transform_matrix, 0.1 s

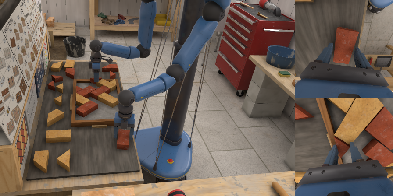R 353 -352 71, -1 0 -100, 64 77 -1, 38. L 612 136 53, 0 0 -100, -64 77 0, 66. Base. Camera 1415 831 971, -68 -49 -54, -63 77 10
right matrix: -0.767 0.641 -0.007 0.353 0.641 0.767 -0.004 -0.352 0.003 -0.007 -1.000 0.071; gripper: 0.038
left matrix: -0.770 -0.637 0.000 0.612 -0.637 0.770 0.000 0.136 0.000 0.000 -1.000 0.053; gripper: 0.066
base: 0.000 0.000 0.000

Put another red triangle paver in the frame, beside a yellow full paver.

right matrix: -0.767 0.642 -0.007 0.353 0.642 0.767 -0.004 -0.352 0.003 -0.008 -1.000 0.072; gripper: 0.049
left matrix: -0.771 -0.637 0.002 0.612 -0.637 0.771 -0.001 0.136 -0.001 -0.002 -1.000 0.050; gripper: 0.038
base: 0.000 0.000 0.001
